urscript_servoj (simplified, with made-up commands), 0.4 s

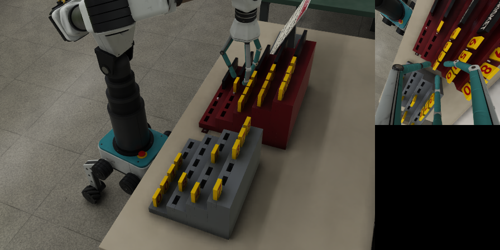R joints 127 25 -106 105 116 -81 65, 564 -26 1004, 0 1 -100, 99 15 0, 40, tips 0 -26 200, 23 13 200, -23 13 200. Torso joints 271. Base. Camera 984 -941 1772, -41 59 -70, 85 53 -5
servoj([2.2097, 0.4391, -1.8527, 1.8250, 2.0268, -1.4184, 1.1315])
rq_move(197)
set_thumb([0.000, -0.026, 0.200])
set_index([0.023, 0.013, 0.200])
set_middle([-0.023, 0.013, 0.200])
set_torso([0.271])
set_base([0.000, 0.000, 0.0000])

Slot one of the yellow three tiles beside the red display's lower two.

servoj([2.1997, 0.5472, -1.8702, 1.6600, 2.0051, -1.5243, 0.8843])
set_thumb([0.000, -0.027, 0.199])
